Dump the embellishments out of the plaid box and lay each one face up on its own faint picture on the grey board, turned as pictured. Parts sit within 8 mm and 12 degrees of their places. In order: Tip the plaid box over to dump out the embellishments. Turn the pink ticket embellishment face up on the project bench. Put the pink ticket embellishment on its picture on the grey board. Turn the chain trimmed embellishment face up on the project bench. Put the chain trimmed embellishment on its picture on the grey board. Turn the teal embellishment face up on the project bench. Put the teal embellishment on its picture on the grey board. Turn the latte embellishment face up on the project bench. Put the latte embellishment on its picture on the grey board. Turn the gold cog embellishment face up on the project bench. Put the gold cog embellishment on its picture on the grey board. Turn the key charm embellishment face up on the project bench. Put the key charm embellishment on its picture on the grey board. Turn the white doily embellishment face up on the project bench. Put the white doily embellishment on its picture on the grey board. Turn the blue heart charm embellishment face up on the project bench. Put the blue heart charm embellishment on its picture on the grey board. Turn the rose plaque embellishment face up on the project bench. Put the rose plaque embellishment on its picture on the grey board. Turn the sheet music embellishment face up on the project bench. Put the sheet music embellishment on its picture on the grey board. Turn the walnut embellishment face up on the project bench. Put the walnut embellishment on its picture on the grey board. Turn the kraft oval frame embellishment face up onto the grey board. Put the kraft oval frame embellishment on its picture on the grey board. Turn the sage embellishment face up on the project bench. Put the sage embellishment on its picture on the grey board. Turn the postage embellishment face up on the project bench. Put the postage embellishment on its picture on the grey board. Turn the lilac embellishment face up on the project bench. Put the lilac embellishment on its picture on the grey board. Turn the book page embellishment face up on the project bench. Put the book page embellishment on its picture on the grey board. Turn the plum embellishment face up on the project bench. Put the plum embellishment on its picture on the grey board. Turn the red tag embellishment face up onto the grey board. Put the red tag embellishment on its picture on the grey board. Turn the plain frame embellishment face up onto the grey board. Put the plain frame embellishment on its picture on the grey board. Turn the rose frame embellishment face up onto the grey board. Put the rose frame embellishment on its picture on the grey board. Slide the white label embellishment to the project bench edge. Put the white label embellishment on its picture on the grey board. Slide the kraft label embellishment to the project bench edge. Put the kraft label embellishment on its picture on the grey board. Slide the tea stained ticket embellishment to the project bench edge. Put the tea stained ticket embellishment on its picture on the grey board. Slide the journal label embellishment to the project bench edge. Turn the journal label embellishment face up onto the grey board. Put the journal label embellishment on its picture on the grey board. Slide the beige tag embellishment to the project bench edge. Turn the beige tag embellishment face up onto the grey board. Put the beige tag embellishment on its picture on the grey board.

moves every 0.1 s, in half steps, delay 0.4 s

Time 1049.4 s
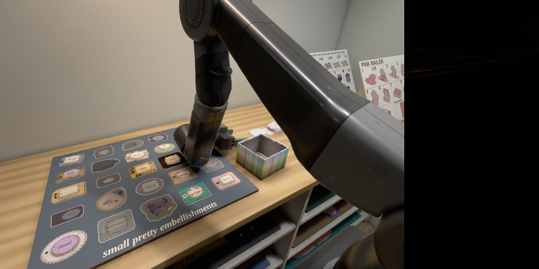C530 R534593414580528553444500583075e505493354

R491500490464502553500
R487504489465502555497
R487508491465502555500
R490508492465502555497
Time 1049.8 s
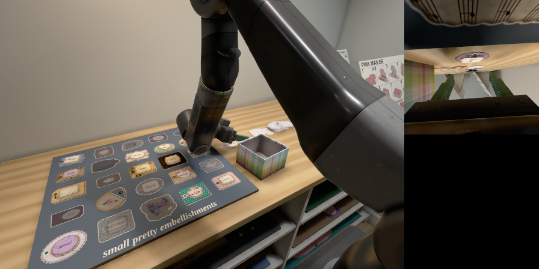C530 R533591414573548548445500583075e511482350

R490508492465502555500
R491508490466502552497
R489506490471502547500
R492506492477502537497
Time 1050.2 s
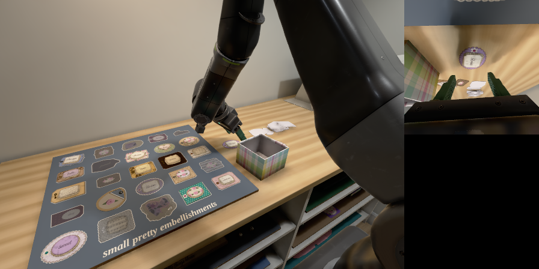C530 R530592412541587526446500584065e525467345

R495504495487500520500
R497500497496500507497
hold
R501498496500500500497
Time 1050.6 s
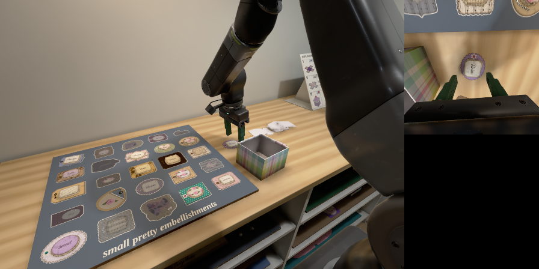C530 R528594411506600504447500585059e534466348

R501500498500502500500
R498504499500510500497
R494512500500520500500
R494518500500520500500
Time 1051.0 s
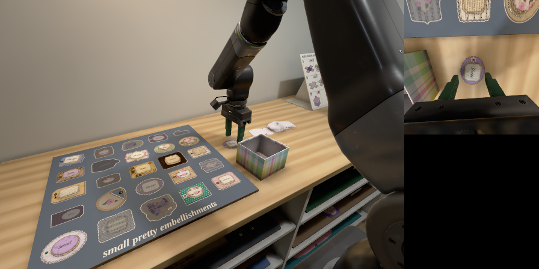C530 R528594410500600500447500585053e535466349

R496522499500516500500
R498518501
R500510500500502500500
hold
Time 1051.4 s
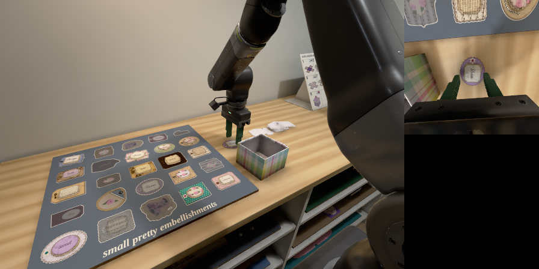C530 R527596410500600500456500590050e534468350

hold
R499498498500500500497
hold
hold
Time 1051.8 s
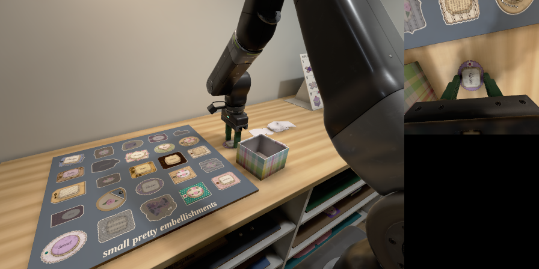C530 R526600411500600500461500592050e533470352

R501498498500500500497
hold
R499500498500500500497
hold
R499498498500500500497
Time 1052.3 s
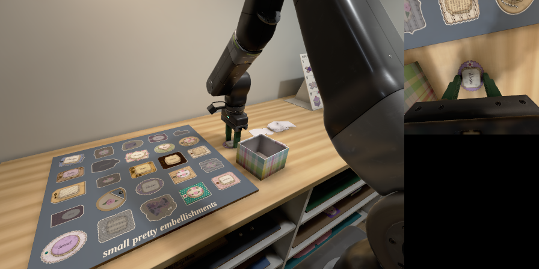C530 R526600411500600500461500592045e533470352

hold
R502498499500500500497
hold
R499500498
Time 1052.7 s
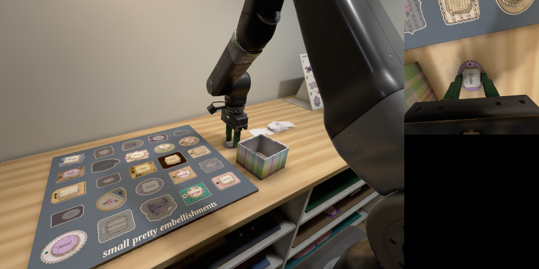C530 R526600411500600500461500592038e533470352

R499498498
R499488498
R501478498
R499474498
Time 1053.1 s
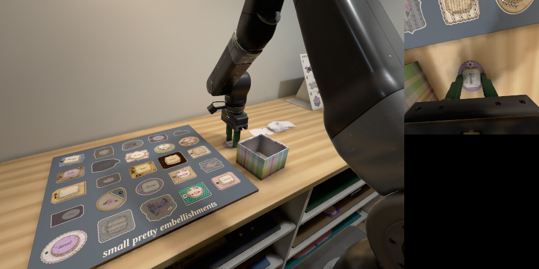C530 R526600411500600500461500592038e533470352

R499476498
R499484498
hold
hold
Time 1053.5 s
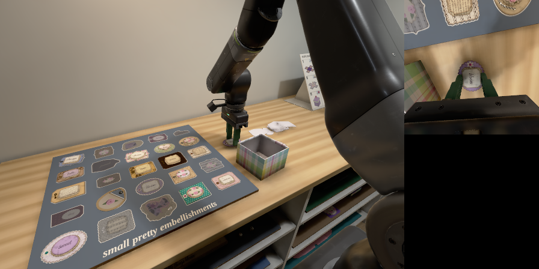C530 R526596411500600500461500592038e534468350

hold
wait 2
R502500499
hold
hold
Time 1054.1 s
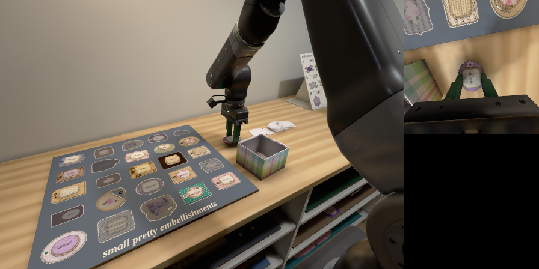C530 R526594411500600500461500592038e534467349

hold
R491488490
R477480477
R450478453502498499500
R426480433500496500500
R413484422500496500500
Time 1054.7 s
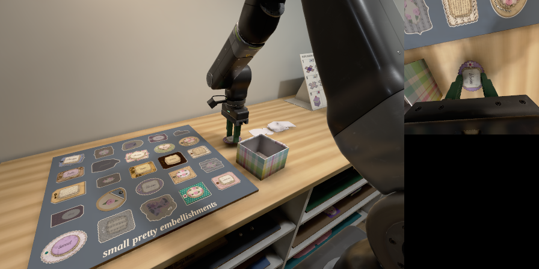C530 R527595411500600500461500592038e534467349

R409490417500496500500
R406492413500496500500
R407494415498496501500
R407496415498496501500
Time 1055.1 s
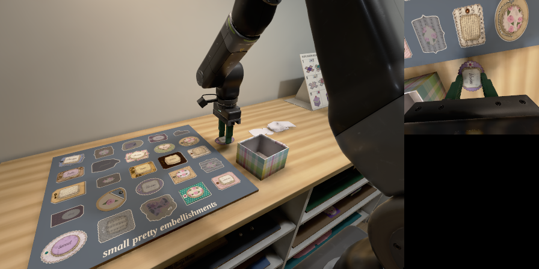C530 R514590399500600500459500591038e528461338

R407498415501494502500
R407498415
R409502415498496501500
R410510418498496501500
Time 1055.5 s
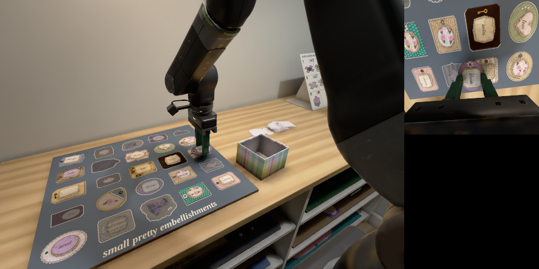C530 R493589381501600500456500590038e518458326

R418518427499496502500
R447530450
R475538476
R494530493500500500500
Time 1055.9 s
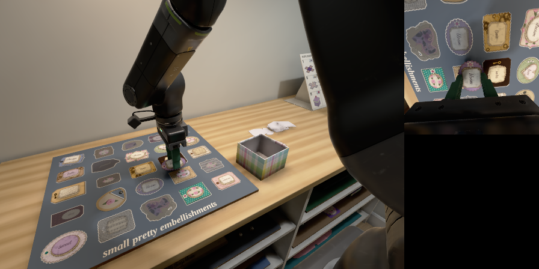C530 R472589362501600500453500588038e508459315

R500514500500500500508
hold
hold
R504498499
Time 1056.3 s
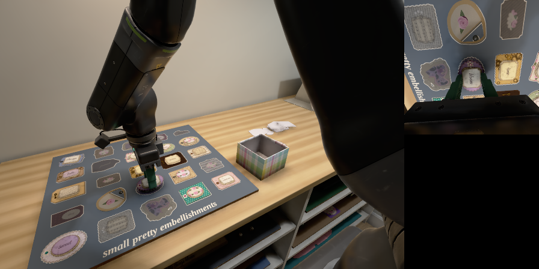C530 R461596352500600500452500588038e500464313

hold
hold
hold
hold
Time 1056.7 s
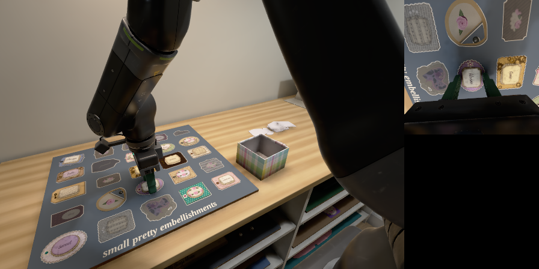C530 R461597353500600500452500588046e500464314

R504498501
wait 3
R504480499
R509456502
R527430516499500504500
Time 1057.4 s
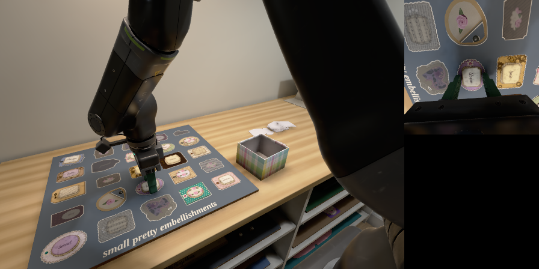C530 R462597353500600500452500588046e500464314

R546412533498502507523
R572420553494504508500
R592442566492504510500
R601466575493506512500
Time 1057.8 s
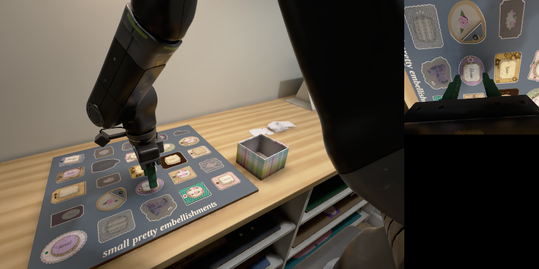C530 R463591353500600500452500588046e503461312

R605482575495506512500
R607492577495506512500
R607496577493506512500
R607498577493506514500
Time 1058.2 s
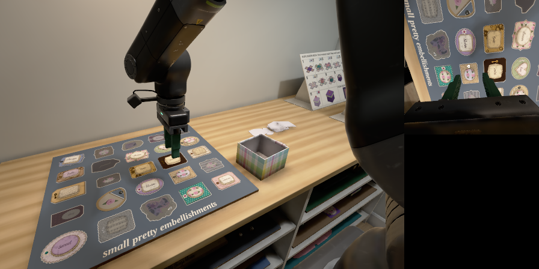C530 R483575368491599495455500589060e524451316

R607500577495506514500
R607500577495506512500
R605498575495506512500
R605498575495506512500
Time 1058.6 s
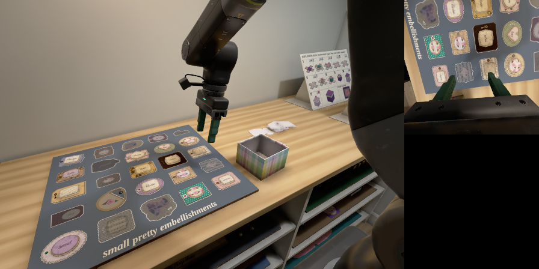C530 R503574384482598491459501591069e533451324

R605500575495506514500
R606500577495506514500
R606498577495506514500
R605498575495504514500
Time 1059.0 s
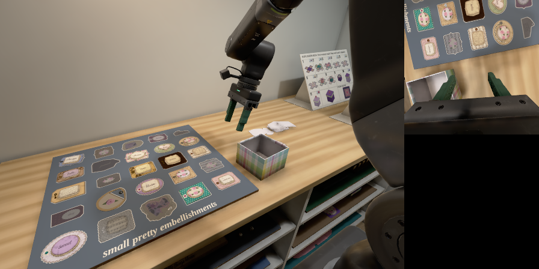C530 R527574401471595488463501593069e545455337

R605500575495506514500
R605502575497506513500
R605506575497506513500
R603514574495506514500
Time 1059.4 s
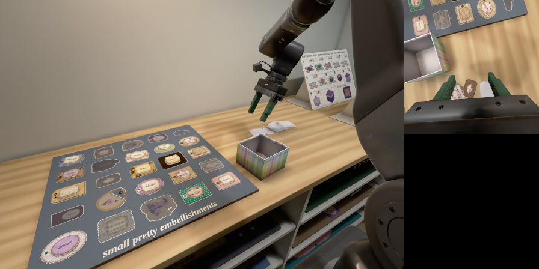C530 R554574421459590485467501594069e563467355

R598526573495506514500
R587546564497506511500
R569562550498504509500
R539558531
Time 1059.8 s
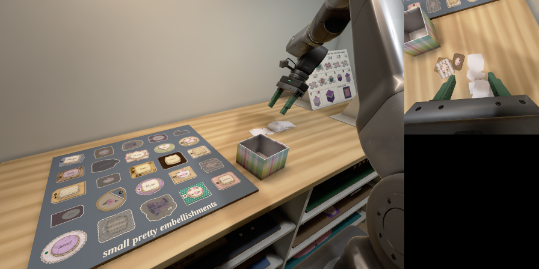C530 R575575437450585484471501596069e575480365

R513544511502502501500
R502520501
R501504498
R499498498500500500500
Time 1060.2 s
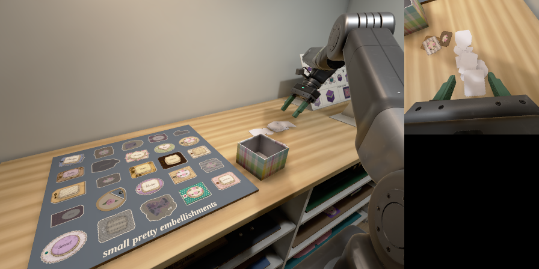C530 R593587450443580483474502596069e589507377

hold
hold
hold
hold
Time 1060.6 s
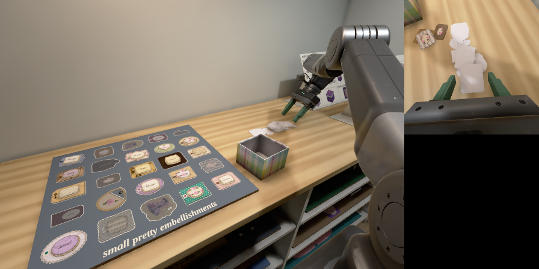C530 R593591451442580484474501597069e591513379

R497498497
R495496495
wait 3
R501510498
R501522498
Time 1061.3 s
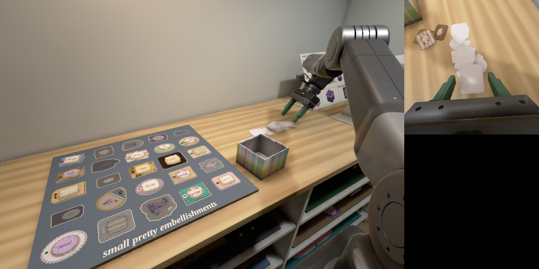C530 R593591450442580484474501597069e590512379

R499528498
R499526498
R499518496
R499508496
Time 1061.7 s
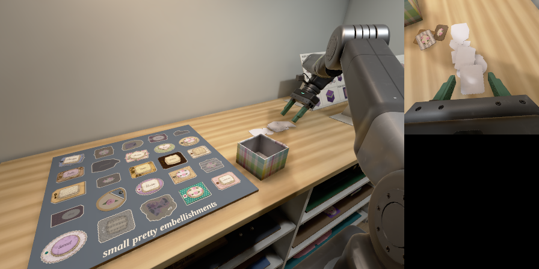C530 R593593450442580484474501597069e591514379

hold
R499500498
hold
hold
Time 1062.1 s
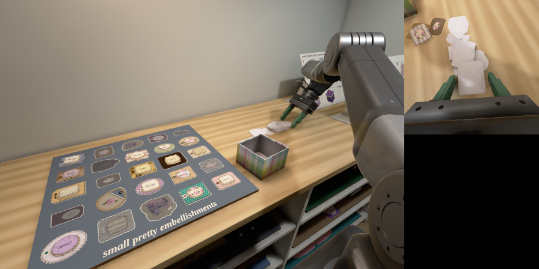C530 R593598450442580484474501597069e591516380

R499498498500500500497
hold
hold
R499498496500500500497
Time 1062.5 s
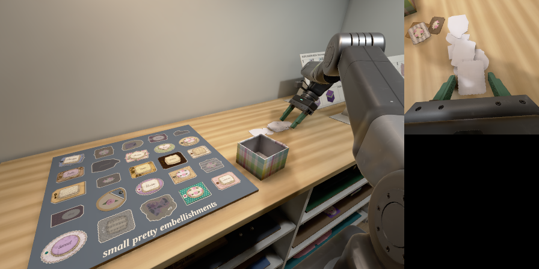C530 R593598450442580484474501597069e591516380

hold
R499498496500500500497
hold
R499498498500500500497
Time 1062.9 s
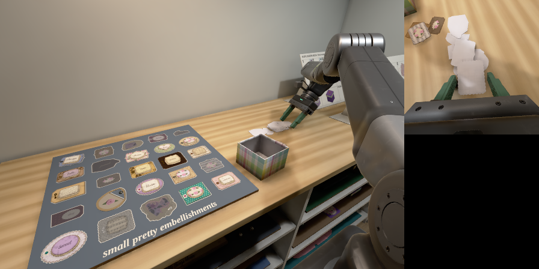C530 R593598450442580484474501597063e591517380

hold
hold
R501496498
R509492502
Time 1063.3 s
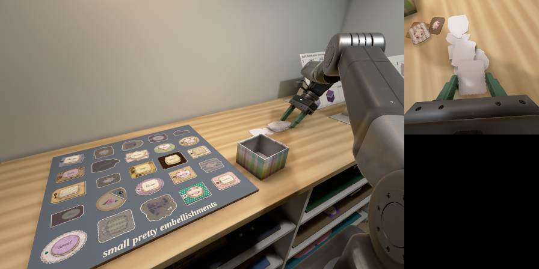C530 R593598450442580484474501597060e591517380

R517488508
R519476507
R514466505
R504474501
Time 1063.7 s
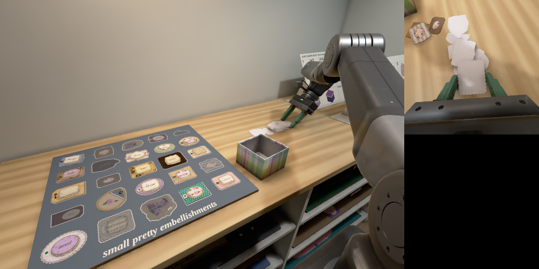C530 R593598451442580483474501597060e591517380

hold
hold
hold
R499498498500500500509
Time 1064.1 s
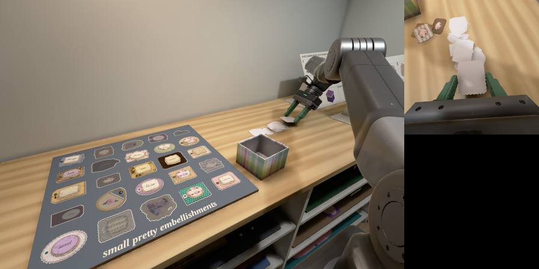C530 R597593452442580484474501597060e593519380

hold
hold
hold
hold
hold
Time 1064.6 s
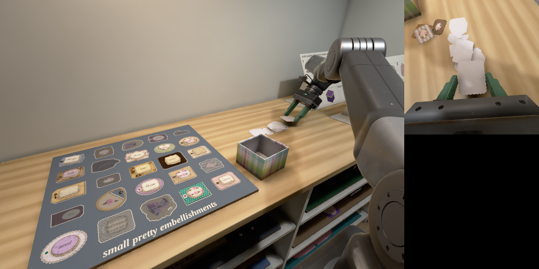C530 R597593453442580483474502597060e593519380

R499496496501500498516
R499494496505500488500
R499494498508500475500
R499492498511500462500
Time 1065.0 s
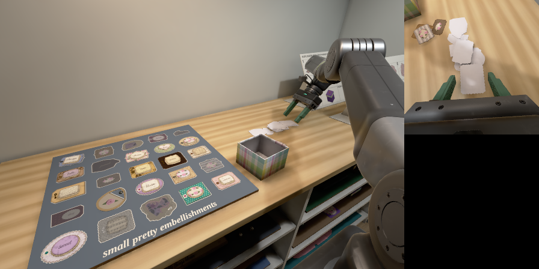C530 R597593453442580483474502597069e593519380

R499490496512500451500
R499488496515500448500
R499488498515498448500
R499490498511498458500
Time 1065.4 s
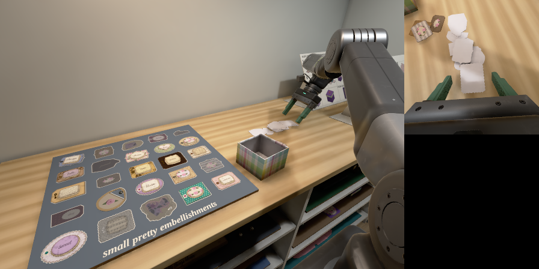C530 R597592453453587487475501597085e587508378

R498492499510500468500
R499494498506500482500
hold
hold
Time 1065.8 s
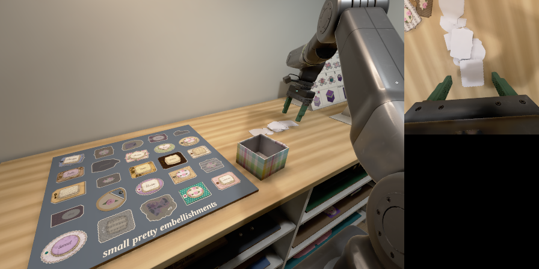C530 R597590452489599497474500597085e575493374

hold
R497502497497500511484
R495506497495500526500
R498510499490502540500
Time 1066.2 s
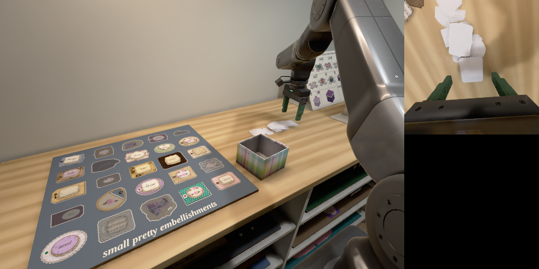C530 R597590452500600500474500597085e573490372

R495512497486502549500
R493514496487500553500
R491516496489500551500
R495520497491500536500
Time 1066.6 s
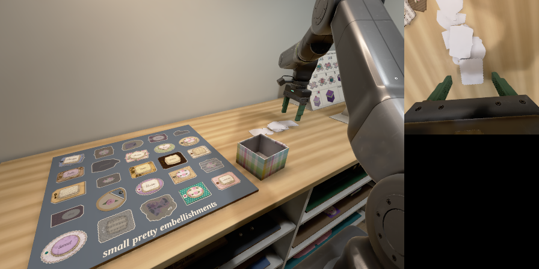C530 R596591452490600498474500597085e575493374

R497524497495500520500
R497518497499500511500
R499512496
R499504496500500500500
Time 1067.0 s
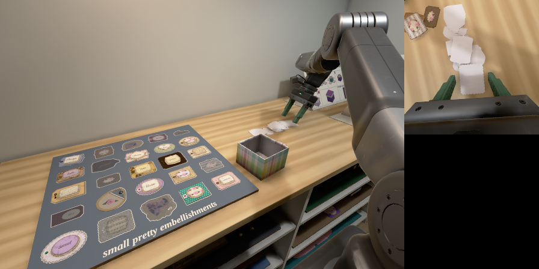C530 R595594452455588488475500597069e587509379

hold
hold
R499498498500500500497
hold
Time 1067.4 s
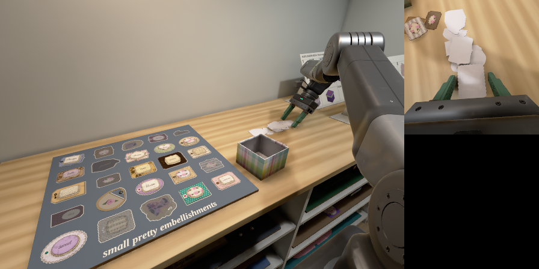C530 R595599452446583486475500597069e590516380

hold
hold
R499498498500500500497
hold
R499498496500500500497
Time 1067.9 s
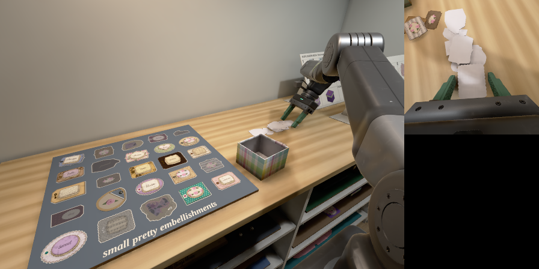C530 R595599452446583486474500597066e590517380

hold
R499498498500500500497
hold
R499494498
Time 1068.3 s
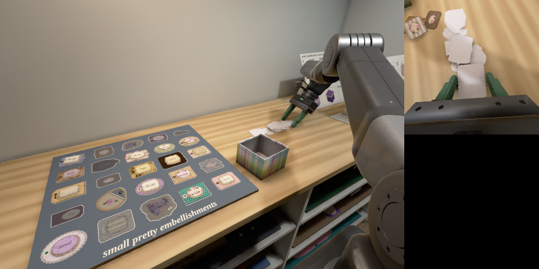C530 R595599452446583486474500597060e590517380

R499484496
R499474496
R499472498
R499478498
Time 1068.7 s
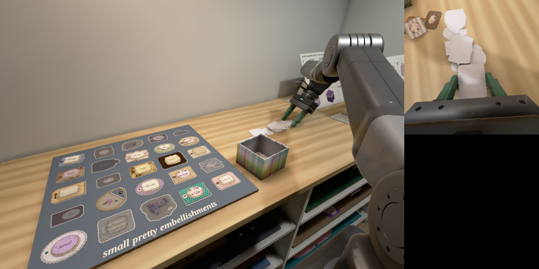C530 R595599452446583485474500597060e590517380

hold
hold
hold
R497480497501500498500
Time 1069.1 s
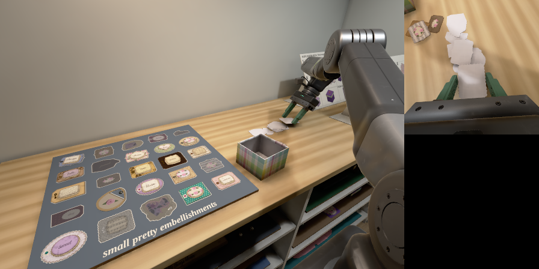C530 R595594452446583486475500597060e590514380

R493460496503498495500
R476440488506494482500
R457434478510490466500
R440448470516484452500
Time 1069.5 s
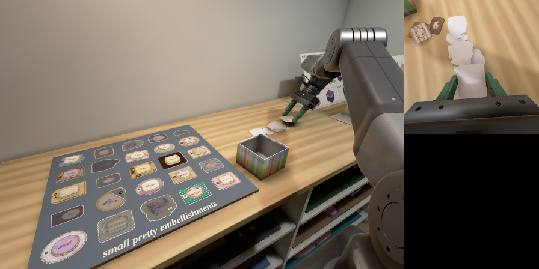C530 R595593452446583485474500597060e590514380

R435476468519482445500
R433492466522482442500
R433496466524480444500
R433496466527480445500
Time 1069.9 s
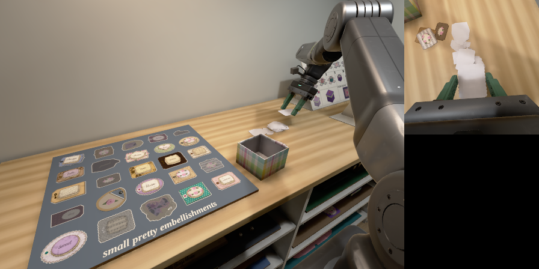C530 R590582450459590487470500596060e582497375

R433498466527482445500
R431498467529482447500
R431498467532482448500
R433498466534480449500
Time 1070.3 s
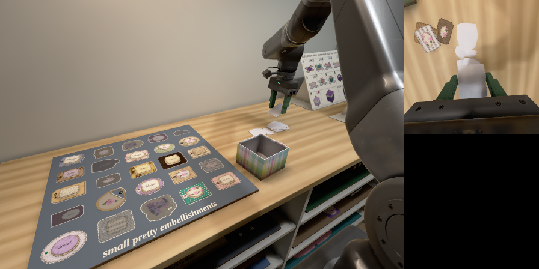C530 R573579442506600503455500589060e556472359

R433500466537480451500
R432500469537482453500
R432500469540482454500
R434506470542480456500
